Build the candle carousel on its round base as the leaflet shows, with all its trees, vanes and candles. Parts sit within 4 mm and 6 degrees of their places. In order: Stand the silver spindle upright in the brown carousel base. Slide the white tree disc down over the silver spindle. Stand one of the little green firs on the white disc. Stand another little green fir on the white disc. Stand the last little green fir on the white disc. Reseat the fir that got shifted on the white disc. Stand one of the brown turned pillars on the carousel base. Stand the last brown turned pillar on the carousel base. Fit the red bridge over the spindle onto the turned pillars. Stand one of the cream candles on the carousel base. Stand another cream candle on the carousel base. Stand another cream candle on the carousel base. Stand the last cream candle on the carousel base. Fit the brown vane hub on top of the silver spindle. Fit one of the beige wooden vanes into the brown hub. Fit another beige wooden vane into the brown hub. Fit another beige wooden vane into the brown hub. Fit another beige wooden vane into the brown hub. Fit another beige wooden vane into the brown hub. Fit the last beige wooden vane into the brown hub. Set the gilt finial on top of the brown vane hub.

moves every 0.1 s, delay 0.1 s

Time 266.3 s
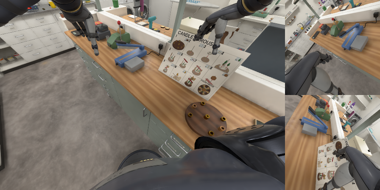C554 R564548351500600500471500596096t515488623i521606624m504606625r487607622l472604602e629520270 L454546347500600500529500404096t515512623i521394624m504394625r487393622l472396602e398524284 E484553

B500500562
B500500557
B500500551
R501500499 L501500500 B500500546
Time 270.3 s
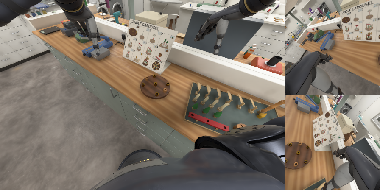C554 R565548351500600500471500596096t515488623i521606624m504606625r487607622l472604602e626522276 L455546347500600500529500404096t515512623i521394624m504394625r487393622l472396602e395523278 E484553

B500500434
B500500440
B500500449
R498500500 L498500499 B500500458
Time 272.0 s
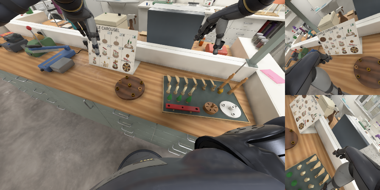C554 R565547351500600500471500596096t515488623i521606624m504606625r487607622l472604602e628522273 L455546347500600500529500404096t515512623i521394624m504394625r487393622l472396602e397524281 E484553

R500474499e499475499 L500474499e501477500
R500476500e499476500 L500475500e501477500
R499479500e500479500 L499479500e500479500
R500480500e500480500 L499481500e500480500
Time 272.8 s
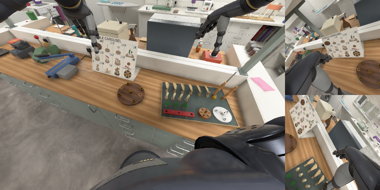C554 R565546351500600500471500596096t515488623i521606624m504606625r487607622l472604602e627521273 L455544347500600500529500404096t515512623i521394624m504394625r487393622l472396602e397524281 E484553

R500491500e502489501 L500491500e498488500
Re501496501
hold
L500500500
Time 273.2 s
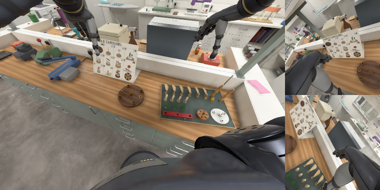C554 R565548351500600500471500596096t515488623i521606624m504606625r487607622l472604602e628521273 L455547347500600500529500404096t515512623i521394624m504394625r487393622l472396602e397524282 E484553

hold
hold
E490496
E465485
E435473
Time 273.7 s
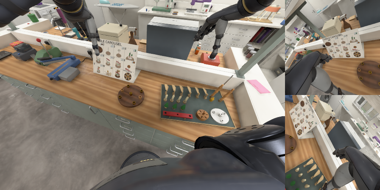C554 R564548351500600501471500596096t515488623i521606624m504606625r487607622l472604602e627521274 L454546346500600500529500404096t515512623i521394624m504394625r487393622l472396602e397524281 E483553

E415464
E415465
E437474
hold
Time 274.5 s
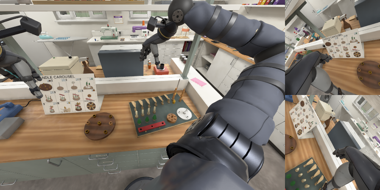C543 R508551364500600501434500575096t515488623i521606624m504606625r487607622l472604602e598525320 L410550314500600500566500425096t515512623i521394624m504394625r487393622l472396602e385527231 E459543

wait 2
Rm500497500
Ri498500500m500480498r500487501l500497502
Ri496500500m501453483r500460494l502476507
Ri495500500m502445459r502439468l506444494
Rm502461454r503450451l507439465
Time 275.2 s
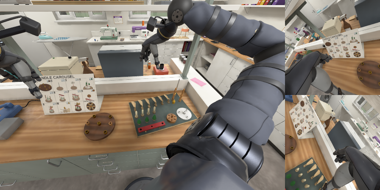C543 R508551364500600501434500575084t515488623i518605624m505570616r487577620l473588608e598525320 L410550314500600500566500425096t515512623i521394624m504394625r487393622l472396602e385527231 E459543

Ri498500500m501485468r502476453l504463454
Rr501496474l501491465
Rm500500496r500500491l500500488
Rl501500498
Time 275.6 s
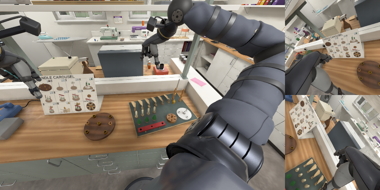C543 R508551364500600501434500575071t515488623i516605624m506544575r490540567l478538563e598525320 L410550314500600500566500425096t515512623i521394624m504394625r487393622l472396602e385527231 E459543

Rl501500498e500495497
Rl500501497e500487492
Re500483489
Rl500501499
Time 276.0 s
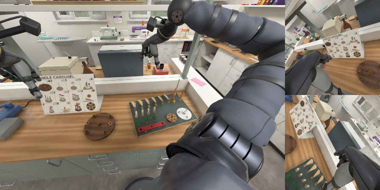C543 R508552364500600501434500575072t515488623i515606624m506544574r490540567l478539560e598523319 L410550314500600500566500425096t515512623i521394624m504394625r487393622l472396602e385527230 E459543

hold
hold
hold
R510505507499502501500t500508502i500492502 L493508501503503498500t500492501i500508501m500508500r500508500l500506503
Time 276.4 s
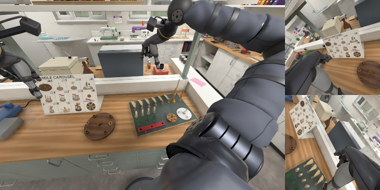C543 R508551364500600501434500575072t515488623i515606624m506544574r490540567l478539560e598520317 L410550314500600500566500425096t515512623i521394624m504394625r487393622l472396602e385527231 E459543

R522511514499504502500t500512501i500489501e513528501 L486517501505507496500t500489501i500512501m500512500r500512500l500509505
R530517520499505503500t500511501i500488501e516536499 L480525502507510495500t500488501i500513501m500512500r500512500
R534521523498505503500t500511500i500489500e517527491 L478528503508511495500t500488500i500511500m500512500r500512500l501506503
R537523525498505503500t500511500i500488500e516508481 L476530503509512495500t500488500i500511500m500512500r500512500l501509503
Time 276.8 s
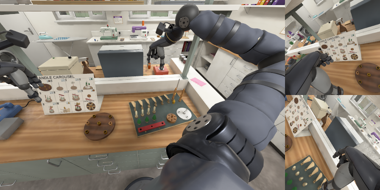C543 R518557371496600499438499578053t515500625i516593625m506544574r490540567l478539560e603530317 L404558316506600508558503418078t515500624i521408626m504406625r488406622l472404607e380535225 E459543

R540524526498506503500t500511500i500488500 L475530502510513494500t500488500i500510500m500512500r500512500l500510502
R541525526498507503500t500511500i500488500 L474531501510513494500t500488500i500511500m500512500r500512500l500511501
R541525526498507504500t500510500i500488500 L474532502510513494500t500489500i500512500m500512500r500512500l500512500
R541526527498507504500t500510500i500495500 L475532504510513493500t500490500i500512500m500512500r500512500l500512500
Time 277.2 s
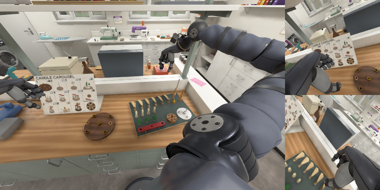C543 R535567383490599496445498584032t515513625i516577626m506544574r490540567l478539560e609532310 L394571317517597519541511410048t515485625i521422626m504422625r488421622l472417609e375550213 E459543

R541526528497507503500t500508500i500495500 L475532505510513493500t500491500i500513500m500512500r500512500l500512500
R541525528497506503500t500506499i500491498m500500499r500500499l501500499 L474532504510513494500t500491500i500513500m500512500r500512500l500512500
R540525527498506503500t500500499i499498500m500499500l501500500 L474532503509513494500t500490500i500512500m500512500r500512500l500512500
R540525526498507503500t500506499i500494499 L474532503509512494500t500489500i500507500m500506500r500506500l500505500
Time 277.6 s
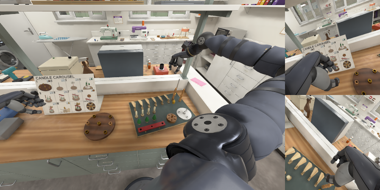C543 R552578394484598493454499589018t515523624i516568625m506544574r490540566l479539559e610534307 L383585319531591528524521405021t515474625i521438626m504437626r488437622l472433609e374563205 E459543

R540525526498507504500t501518496i502484496m500500498r500501498l500500498 L474532504510512494500t500496499i500503499m500501499r500504500l500506500
R540525527498507504500t500500501i500501500m500501500r500501500l500500501 L474533505510513495500t501487496i500508497m500505498l500503500
R540525528498506503500i499508501r500500501l500500501 L475532505510513495500t500497500i500501500m500502500
R539528527498506503500 L479528504509511495500t501490497i500505498m500503499
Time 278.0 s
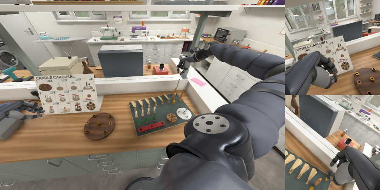C543 R569589406477597491463500593008t516530623i516563624m506544573r490541565l479539559e610539311 L373598321545583533509533406002t516462623i521446624m504443624r488442622l472440609e377577208 E459543

R536531525498507504500m500500501 L483522503507509496500t502481492i499509496m500504498
R529537521498508504500t500499500 L490513501504506498500t499503502i500497501m500499501
R521544517497509504500 Lt499506503
R510548511497509504500 Lt500507503
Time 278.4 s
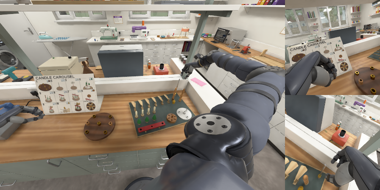C543 R583604416470595490473501596019t515523625i515571625m506544574r490540566l479539560e606547318 L367606322553577535501541409000t515458623i521445625m504445624r488443622l472440609e381583217 E459543

R499549505498508504500
R493540500499505503500
R493528498499503501500
R495514498
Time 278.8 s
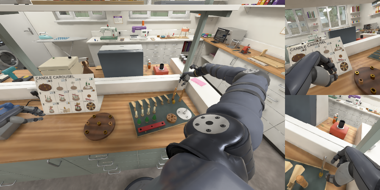C543 R583623418464593490482503598019t515523625i515571625m506544575r490540566l479539560e601553324 L367606322553577534501540409005t515463625i521443626m504443626r488443622l472440609e381583217 E459543

R498505499500501500500
hold
L500500500
R499500500t500503500i500499501
R496507499t500506500i500497501
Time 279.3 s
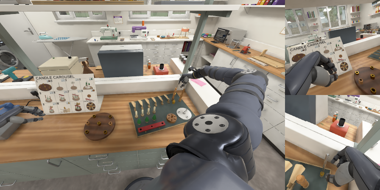C543 R582625418464593490483504599019t515523625i515571625m506544575r490540566l479539560e601553325 L367606322553578534501540408005t515463625i521443626m504443626r488443622l472440609e381583218 E459543

R492517499500499500500i500496500
R490522499t500505500i500493500
R491522499t500505500i500494500
R493517498i500494500
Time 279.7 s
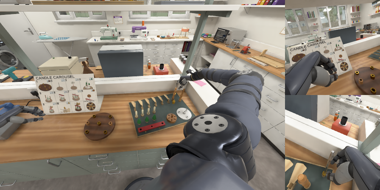C543 R579631418464593490482504598011t515529625i515567626m506544574r490540566l479539560e599555327 L367606322553578534501540409005t515463625i521443626m504443626r488443622l472440609e381583218 E459543

R496511498t500505500i501493500
R498505499t500505500i501493500
R499502499t500505500i501494500
Rt499505500i500493500
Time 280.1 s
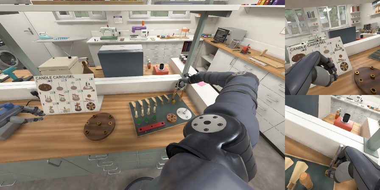C543 R577637417464593490483504598001t515535625i516559626m506544574r490540566l479539560e598557328 L367606322553578534500540408005t515463625i521443626m504443626r488443622l472440609e381583218 E459543

Rt500501499i500496499
Rt500505498i501494497m500500499r500500499l500500499
Rt501508497i502492497m500500497r500500497l500500497
Ri501493497l501500497
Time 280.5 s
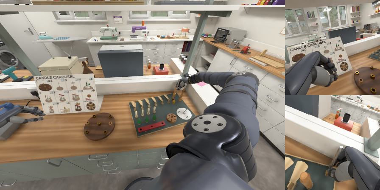C543 R577637417464593490482504598000t515536625i516555626m506544574r490540566l479539560e598557328 L367606322553578534501540409005t515463625i521443626m504443626r488443622l472440609e381583218 E459543

Ri501493498m500500497r500500497
Rt501508498m500500497r500500497l501501498
Rm500500497r500500497l500500498
R500498500
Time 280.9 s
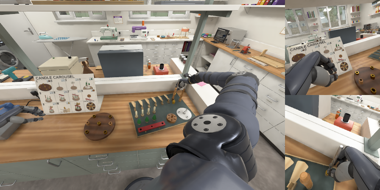C543 R577637417464593490482504598000t515537624i516556626m506544570r490540563l479540556e598557328 L367606322553578534501540408005t515463625i521443626m504443626r488443622l472440609e381583218 E459543

R500496500m500500497r500500497l500500498
R500490500
R500484500
R501480500i501492497m500500497r500501499l500501499
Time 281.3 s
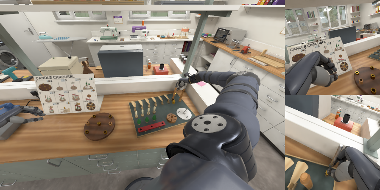C543 R577635417464593490482504598000t515537624i516556626m506544567r490540559l479540554e599556327 L367606322553578534500540408005t515463625i521443626m504443626r488443622l472440609e381583217 E459543

R500479499
R500485499
Rr499501499l500501499
hold
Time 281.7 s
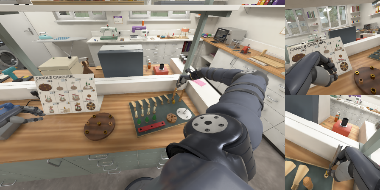C543 R577627417464593490483504598000t515537624i516555626m506544564r490541558l478541553e601553325 L367606322553578534501540409005t515463625i521443626m504443626r488443622l472440609e381583218 E459543

hold
R497488499
R492477496
R478476488
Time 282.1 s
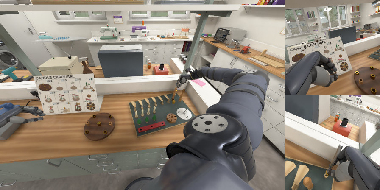C543 R576626417464593490482504598000t515537624i516556626m506544564r490541558l478542552e601552324 L367606322553578534500540408005t515463625i521443626m504443626r488443622l472440609e381583217 E459543

R463482480
R454490476500499501500
R451497475
R451501475
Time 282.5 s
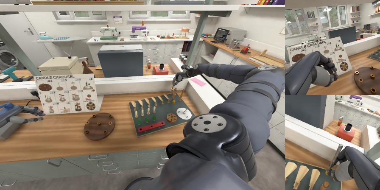C543 R563618410464593490482503598000t515537624i516555626m506544564r490541558l478542552e605546319 L367606322553578534500540409005t515463625i521443626m504443626r488443622l472440609e381583218 E459543

R451502475
R451501475
R450501474499500501500
R450501474e496508507
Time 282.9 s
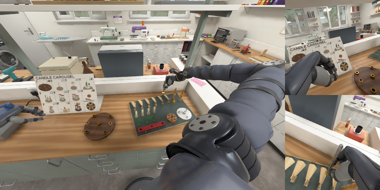C543 R541619399463593490481503598000t515537624i516555626m506544564r490541558l478542552e605541319 L367606322553578534500540408005t515463625i521443626m504443626r488443622l472440609e381583218 E459543

R451501475
R452500476
R451501475
R451501475
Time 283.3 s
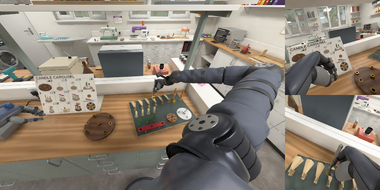C543 R520619387463592489481504598000t515537624i516555626m506544564r490541558l478542552e603546322 L367606322553578534500540408005t515463625i521443626m504443626r488443622l472440609e381583218 E459543

R451501475500500501500
R451501475
R451501475
R451501475500499500500
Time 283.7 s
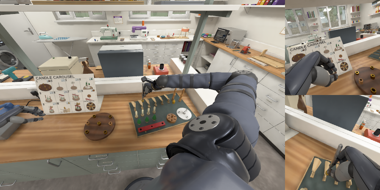C543 R499620376462592489481504598000t515537624i516555626m506544564r490541558l478542552e596558330 L367606322553578534500540408005t515463625i521443626m504443626r488443622l472440609e381583218 E459543

R451501475
R451501474
R450501474e456533517
R450502474e452528516
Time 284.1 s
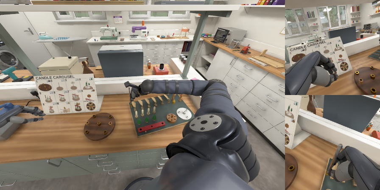C543 R477620366462592489481503598000t515537624i516555626m506544564r490541558l478542552e582574338 L367606322553578534500540408005t515463625i521443626m504443626r488443622l472440609e381583218 E459543

R451501475e450527512
R451501475e448526508
R451501475500499501500e447523504
R451501475e446519501
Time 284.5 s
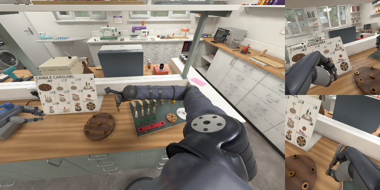C543 R456621354462592489481504598000t515537624i516555626m506544564r490541558l478542552e560586343 L367606322553578534501540408005t515463625i521443626m504443626r488443622l472440609e381583218 E459543

R452501474e445515498
R452501474e446512495
R455504476e450510493
R468509484e467509492
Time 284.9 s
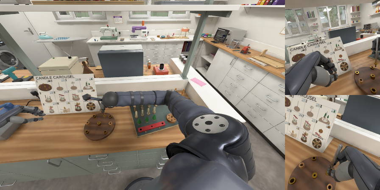C543 R435622343461592489480504598000t515537624i516555626m506544564r490541558l478542552e536593342 L367606322553578534500540408005t515463625i521443626m504443626r488443622l472440609e381583218 E459543

R484514492e485508493
R496511497e496504496
hold
hold
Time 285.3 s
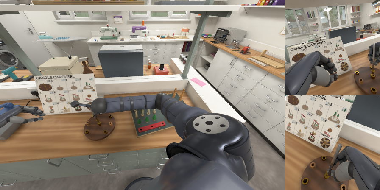C543 R426626339461592489480504598000t515537624i516555626m506544564r490541558l478542552e527596340 L367606322553578534501540408005t515463625i521443626m504443626r488443622l472440609e382583218 E459543

hold
R499500499
R499501499
R500503498501500499500
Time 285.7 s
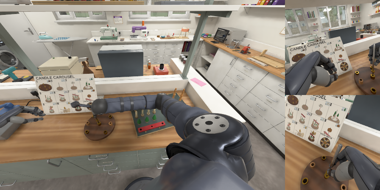C543 R426626339461591489480504598000t515537624i516555626m506544564r490541558l478542552e527596340 L367606322553578534501540408005t515463625i521443626m504443626r488443622l472440609e382583218 E459543

R500504499
R500505500501500499500
R500506500
R500506499
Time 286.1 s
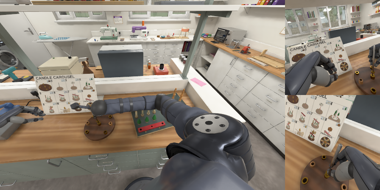C543 R425628338462592490480503598000t515537624i516555626m506544564r490541558l478542552e526596339 L367606322553578534501540408005t515463625i521443626m504443626r488443622l472440609e381583218 E459543

R500505499
R501505500
R501505500
R500505500
